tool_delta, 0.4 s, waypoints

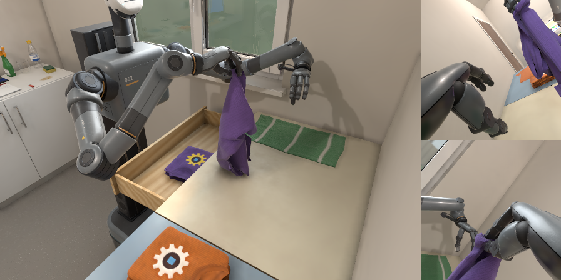R 71 327 866, 65 70 30, 64 -72 28, 0, tips 14 38 123, 24 50 125, 6 52 125, -13 47 121. L 310 470 948, -17 78 -60, 21 63 75, 73, tips 17 -2 124, 28 -91 125, 6 -92 124, -17 -92 121. Base. Camera 911, -1 57 82, 100 2 0

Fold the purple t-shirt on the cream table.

R492478500500500500500t509539478i498475486m500487493r500500500 L507508520502501502501t499500500i500500499m500500500r500500500 B500500500
